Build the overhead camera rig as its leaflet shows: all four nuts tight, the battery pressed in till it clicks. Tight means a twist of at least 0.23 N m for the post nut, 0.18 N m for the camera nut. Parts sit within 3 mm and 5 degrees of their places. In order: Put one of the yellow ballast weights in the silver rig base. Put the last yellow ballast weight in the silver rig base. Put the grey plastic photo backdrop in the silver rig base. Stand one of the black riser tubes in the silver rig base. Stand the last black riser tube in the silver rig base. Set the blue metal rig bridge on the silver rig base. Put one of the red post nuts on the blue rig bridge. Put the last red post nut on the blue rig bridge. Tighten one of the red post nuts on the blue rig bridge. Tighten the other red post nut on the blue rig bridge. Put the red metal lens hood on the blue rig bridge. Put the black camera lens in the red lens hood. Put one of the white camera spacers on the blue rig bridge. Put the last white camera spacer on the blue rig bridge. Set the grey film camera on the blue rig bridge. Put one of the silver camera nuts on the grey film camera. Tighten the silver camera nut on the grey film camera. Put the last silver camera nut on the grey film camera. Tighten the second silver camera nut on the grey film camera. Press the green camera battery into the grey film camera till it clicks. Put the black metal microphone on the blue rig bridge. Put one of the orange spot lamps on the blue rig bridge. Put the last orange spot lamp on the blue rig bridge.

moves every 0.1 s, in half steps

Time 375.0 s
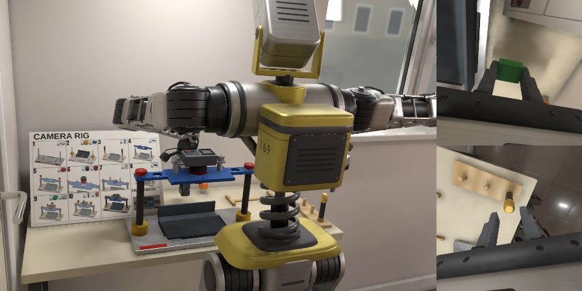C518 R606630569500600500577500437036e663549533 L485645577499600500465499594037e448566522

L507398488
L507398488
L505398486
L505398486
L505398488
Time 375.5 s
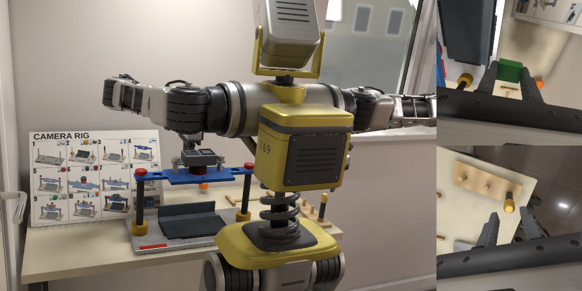C518 R606630569500600500577500437036e663549533 L487616574499600500465499594037e441552519

L505398488
L507400486
L509408479
L514420469
L523446447
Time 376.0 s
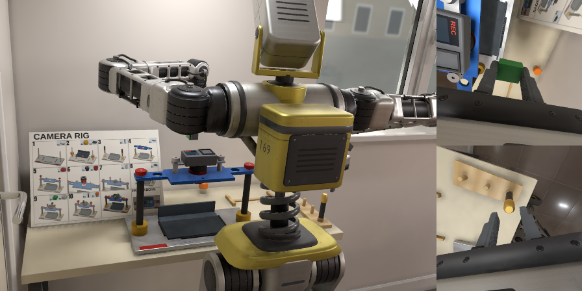C518 R606630569500600500577500437036e663549533 L490592567500600500465499594037e439540517

L532472428e485474481
L535488416e485486483
L537496412e489492487
L532502426
L523502447
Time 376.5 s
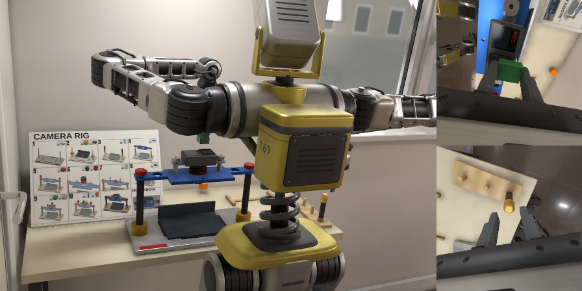C518 R606630569500600500577500437036e663549533 L499589546499600500465499594037e436536513

L512502471
hold
hold
hold
hold
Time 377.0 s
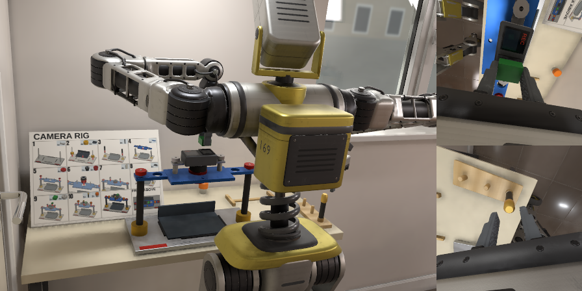C518 R606630569500600500577500437036e663549533 L500589544499600500465500594037e436536513

L508516504
L514530505
L512530503
L504522502
L500518500
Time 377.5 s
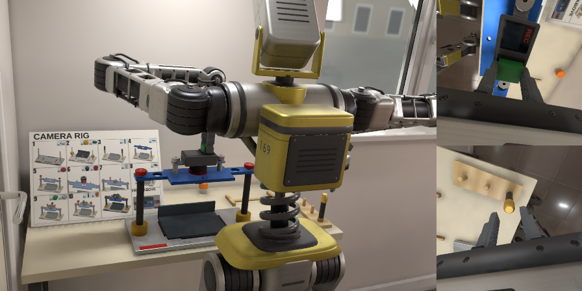C518 R606630569500600500577500437036e663549533 L502596544499600500465500594037e437539515

L500516500
L500512500
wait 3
L500506500
L500500500
L500498500
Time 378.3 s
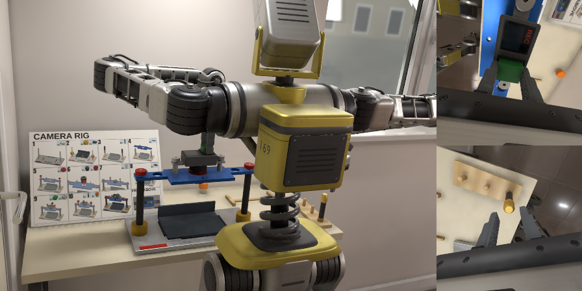C518 R606630569500600500577500437036e663549533 L502596544500600500465500594037e437540515

L500496500
hold
hold
hold
L500488500
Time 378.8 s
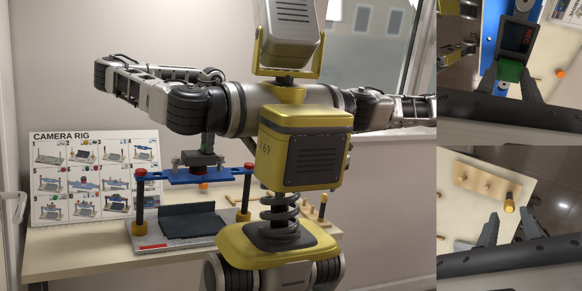C518 R606630569500600500577500437036e663549533 L502595544499600500465500594037e437539515

L500478500
L500484500
L500494500
hold
hold
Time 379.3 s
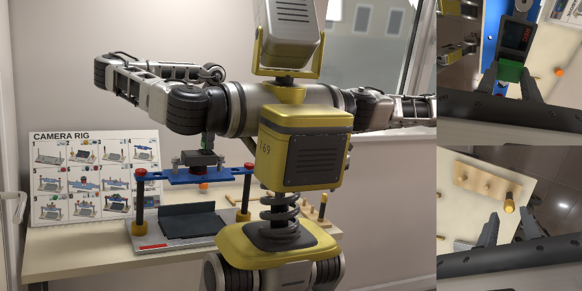C518 R606630569500600500577500437036e663549533 L502592544500600500465500594037e437538514

L492490496
L486480495
L488484497
hold
hold
hold
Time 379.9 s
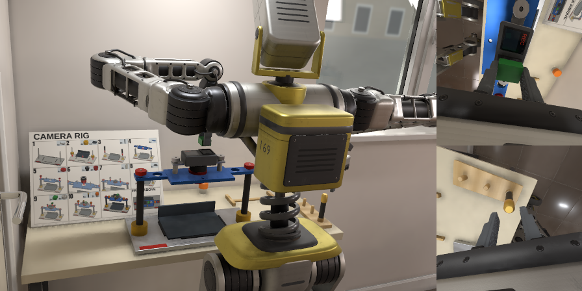C518 R606630569500600500577500437036e663549533 L500590544500600500465500594037e435537513

L508514504
L514526505
L512526503
L504520502
L500516500
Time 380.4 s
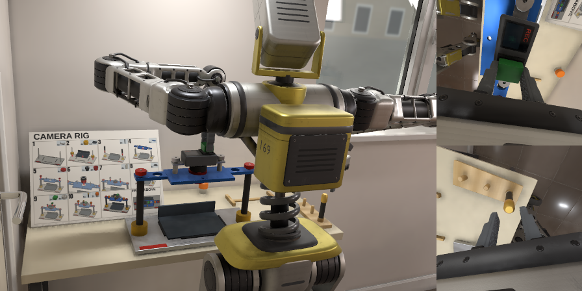C518 R606630569500600500577500437036e663549533 L502595544499600500465500594037e437539515

L500516500
L500516500
L500518500
hold
hold
L500510500
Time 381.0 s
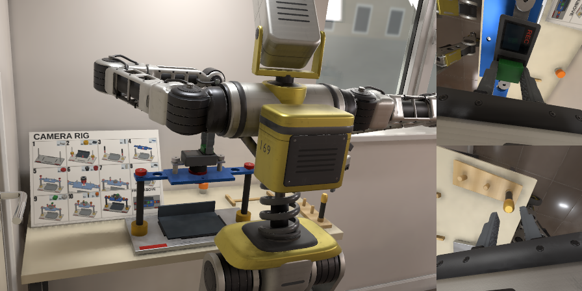C518 R606630569500600500577500437036e663549533 L502596544500600500465500594037e437540515

L500502500
L500498500
L500496500
hold
hold
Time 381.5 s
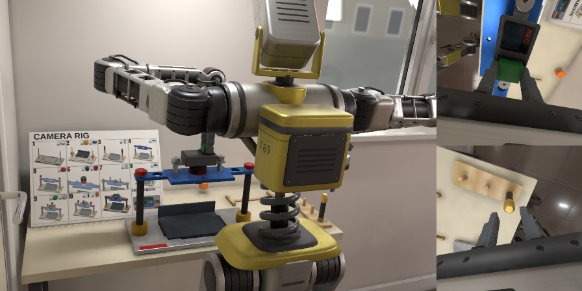C518 R606630569500600500577500437036e663549533 L502596544499600500465500594037e437540515

hold
L500488500
L500480500
L500484500
hold
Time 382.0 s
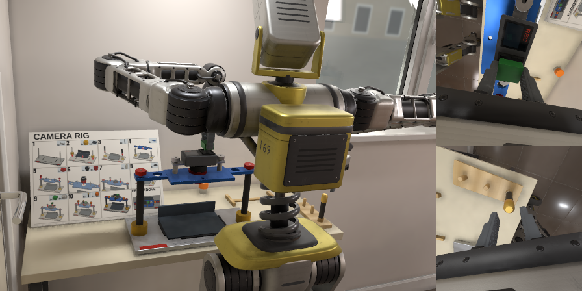C518 R606630569500600500577500437036e663549533 L502593544500600500465500594037e437538515

hold
hold
L500508500
L500516500
L500516500
L500512500502500500500
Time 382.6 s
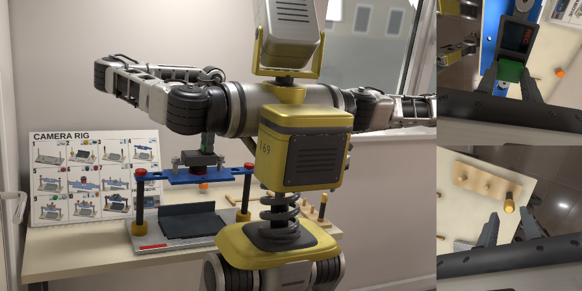C518 R606630569500600500577500437036e663549533 L502595544499600500465500594037e437540515

L500506500
L500502500500500500514
L500502500500500500506
hold
hold
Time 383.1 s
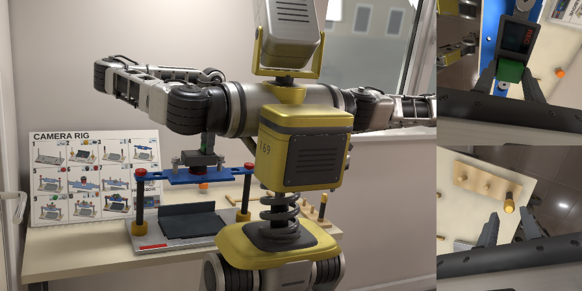C518 R606630569500600500577500437036e663549533 L502596544499600501465499594043e437540515

hold
L500498500
L500494500
hold
hold
L500500500500500500487
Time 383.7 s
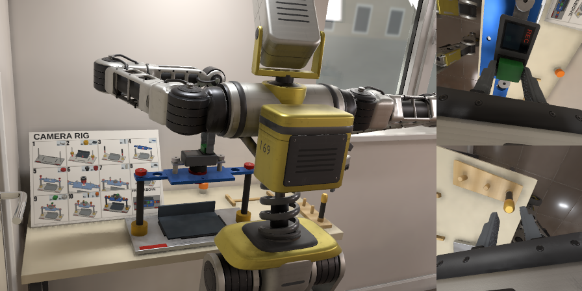C518 R606630569500600500577500437036e663549533 L502595544500600501465499594043e437540515

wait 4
L500500500500500500490
hold
hold
L500504500
L500508500
L500510500
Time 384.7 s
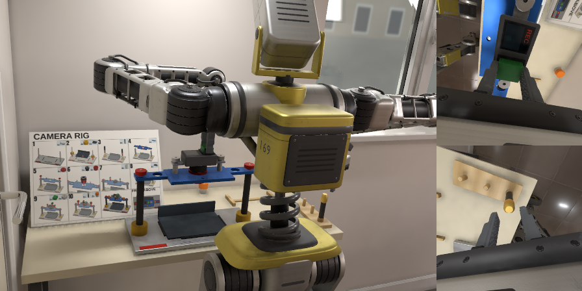C518 R606630569500600500577500437036e663549533 L502595544500600501465499594037e437540515

L500512500e500498500
hold
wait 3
L500508500
L500502500
L500500500
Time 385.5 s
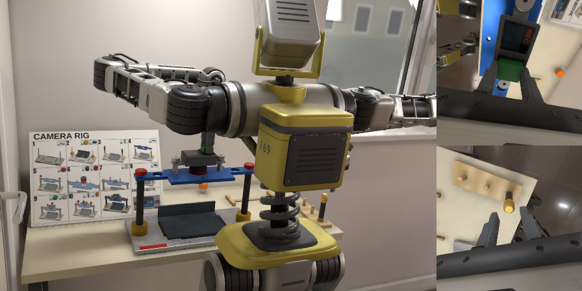C518 R606630569500600500577500437036e663549533 L502595544500600501465499594037e437539515

L500498500
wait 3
L500496500
hold
hold
R500516500 L500494500500500500514
R500534500 L500492500500500500513
R500544500 L500474500
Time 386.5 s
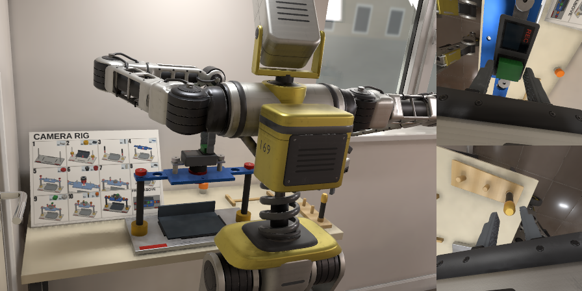C518 R606634569500600500577500437036e662549535 L502594544500600501465499594050e437538514

R500544500 L496460500
R500534500 L478462501
R500524500 L456474500
R500512500 L430484502
R500502500500500500477 L408488503
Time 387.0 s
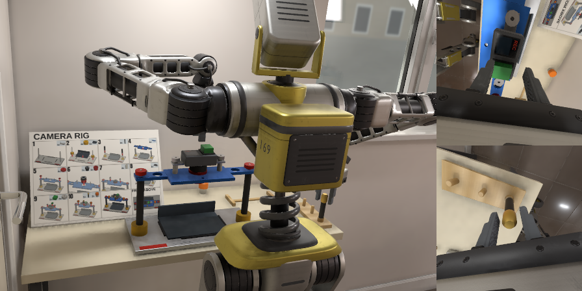C518 R606642569500600500577500437036e660549539 L493586545500600501465499594050e431536507

L398488502
L396488502
L396488502
L396488502
L396488502e479502441
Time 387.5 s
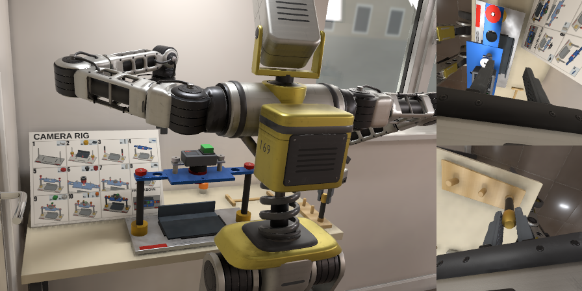C518 R606642569500600500577500437021e660549539 L464583545500600501465499594050e421538488

R498500500500500500490 L396488502e485500451
L396488504498502500500e488504457
R500500500 L400488503e492502468
L420490502e495500476
L442494501
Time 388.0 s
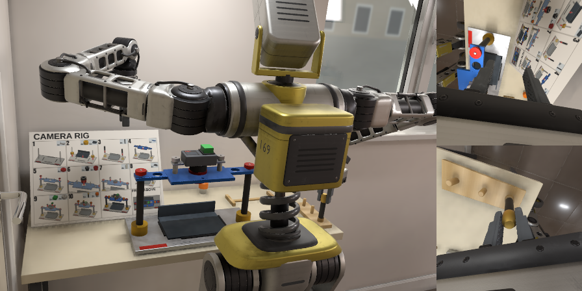C518 R606642569500600500577500437021e660549539 L438580545501600500466500594050e418539477

L470498500
L492500500
hold
hold
L500500500
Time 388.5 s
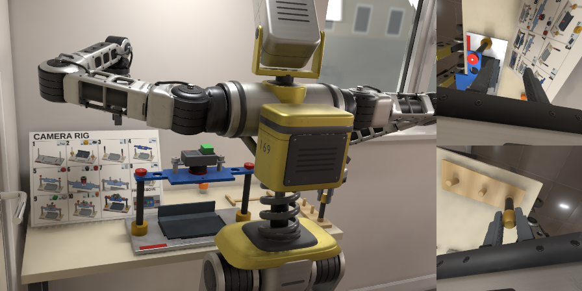C518 R606642569500600500577500437021e660549539 L434579545500600500466500594050e418539476

R500496500
R500482500
R498466500
R492452496500496500500
R482444493500492500500
